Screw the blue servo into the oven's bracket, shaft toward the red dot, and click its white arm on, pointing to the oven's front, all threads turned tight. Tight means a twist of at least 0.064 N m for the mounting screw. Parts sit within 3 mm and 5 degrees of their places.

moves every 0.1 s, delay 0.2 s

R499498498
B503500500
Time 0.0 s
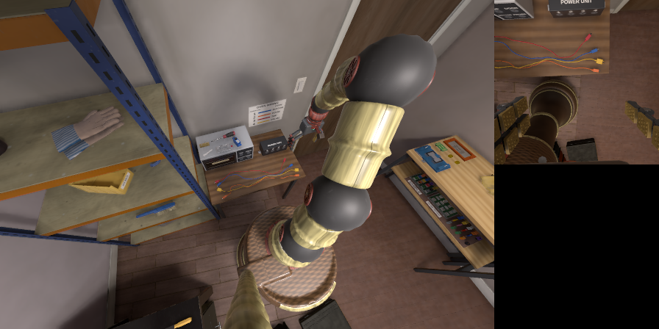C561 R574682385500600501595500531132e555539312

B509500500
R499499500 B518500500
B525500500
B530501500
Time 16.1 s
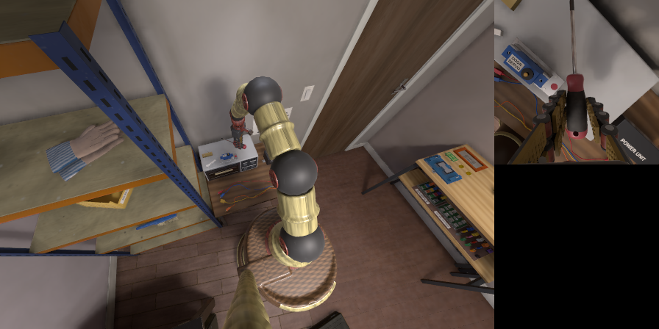C561 R489725412500600501557499582030e513575344

R522507477499539500500
R516521484499528500500
R509533491500515500500
R504535496500506500500
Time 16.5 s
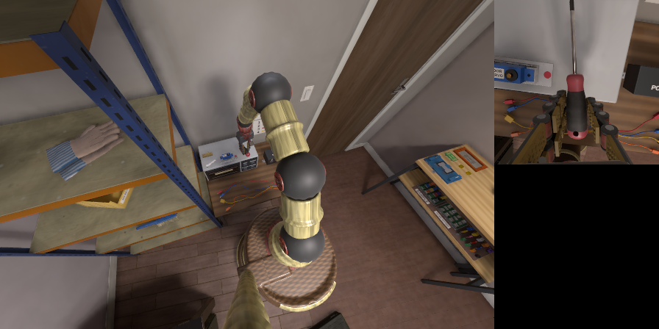C561 R498729402500600501594500533030e517574344

R501527500
R501517499
R501510497
R501503498
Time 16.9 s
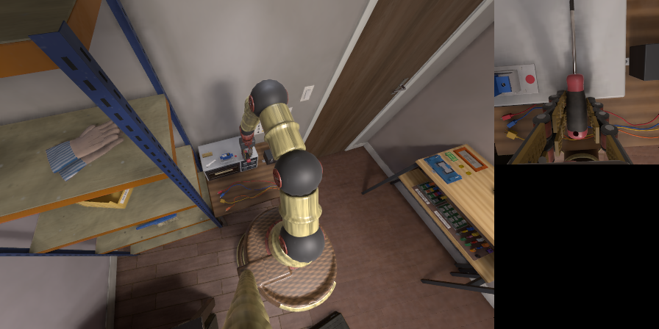C561 R500741401500600500596500528030e516583348

hold
hold
R501501499500500500520
hold
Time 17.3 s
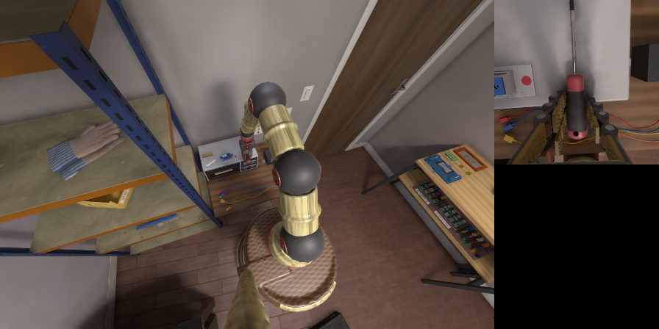C561 R499743401500600501596500528029e515583349

hold
hold
hold
hold
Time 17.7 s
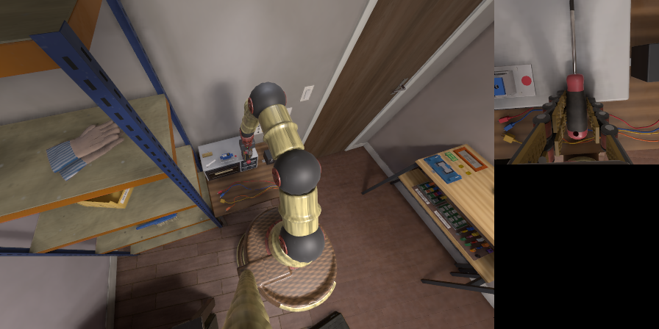C561 R499743401500600501596500528035e515583349

hold
hold
hold
hold
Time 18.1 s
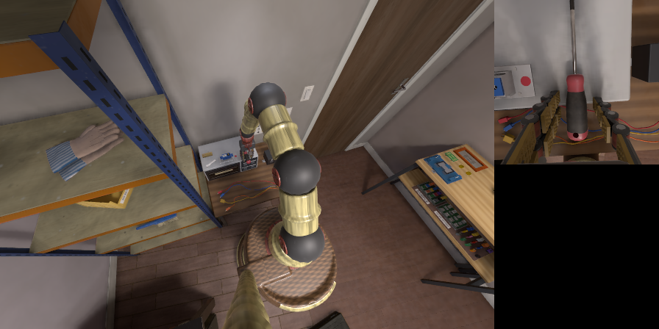C561 R499743401500600501596500528050e516583349

R501493500
R501484500
R500470500
R497456499
R484459500499500500468
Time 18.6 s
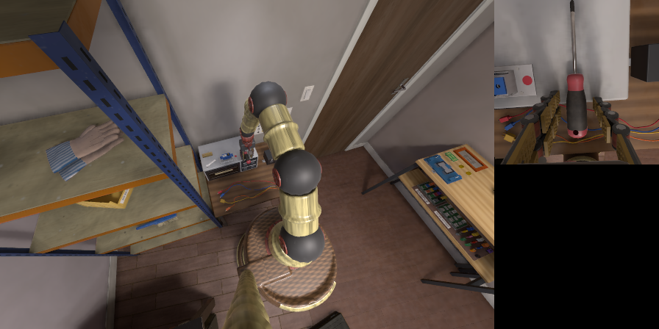C561 R499739401500600501596500528050e516579346

R464475503
R449492504498499499500
R443499506
R443500506
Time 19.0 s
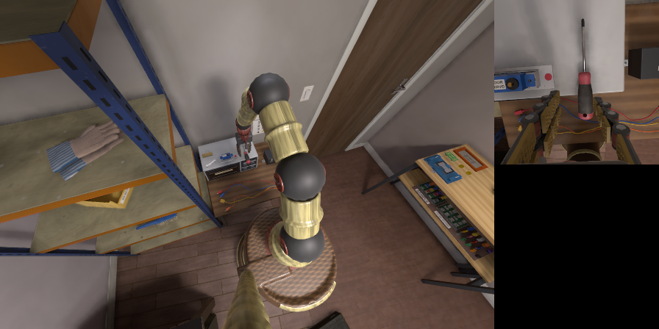C561 R488726403500600501596500528049e509574343

R445498504500499501500
R446497504499499501500
R446497504
R445498505
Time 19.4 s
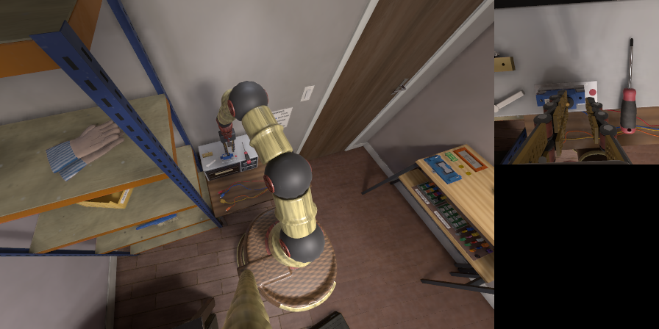C561 R465726404501600499595499530019e498580341

R444499505500499501500
R445500505499499501500
R446503505
R456510504
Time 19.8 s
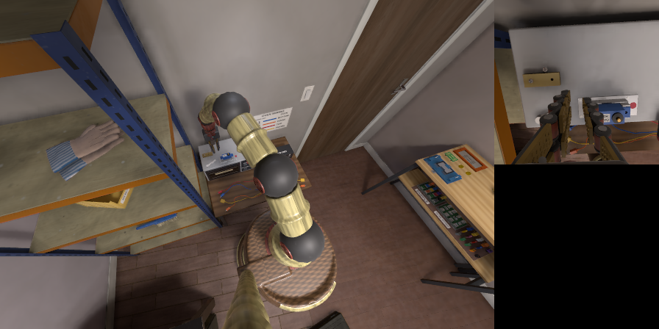C561 R441726406501600497595499531018e485590342

R472521501500499501500
R488525500
R498520499
R502510500
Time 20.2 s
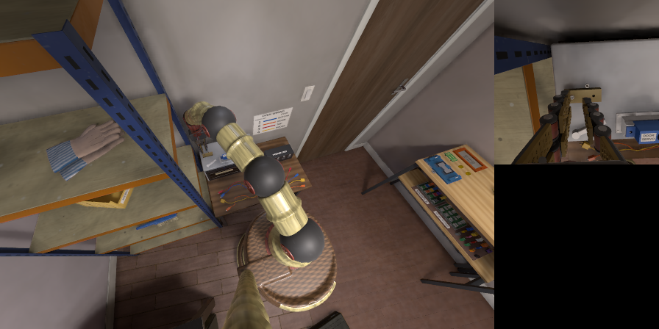C561 R425733407502600496595500531018e478604343

R502503499
hold
hold
hold
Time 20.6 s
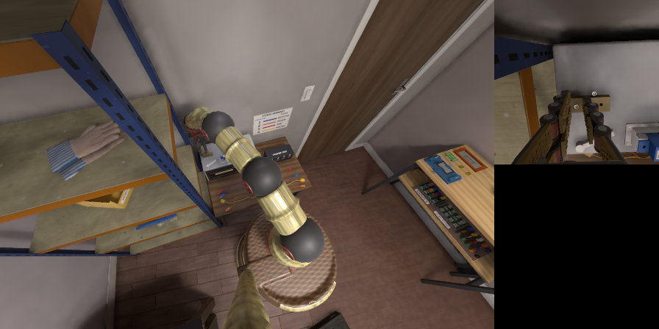C561 R424738407501600496595500532018e477606343

R502503499
R503506498501500499500
R503506498
R501503498
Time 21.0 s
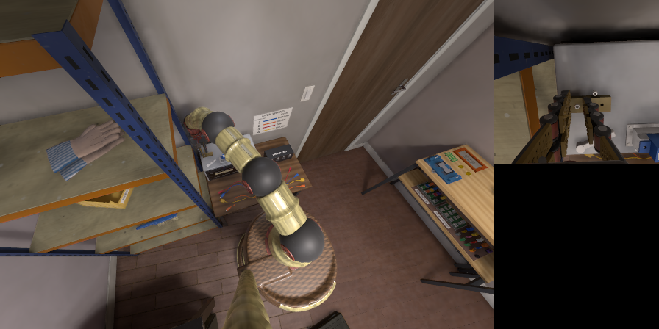C561 R424739408501600496595500531018e477607343

R501501499
hold
hold
hold
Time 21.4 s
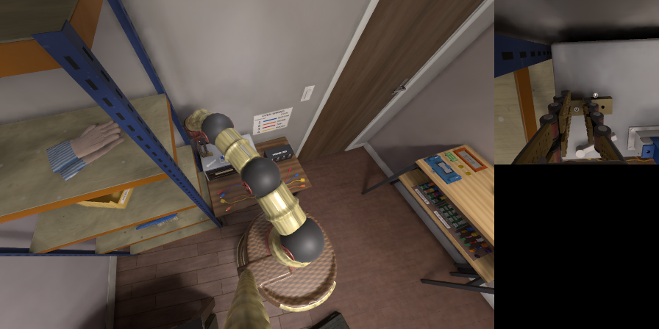C561 R424741407502600497595499532018e477608343

R502500499
hold
hold
R502500499500500500491
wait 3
R502500499
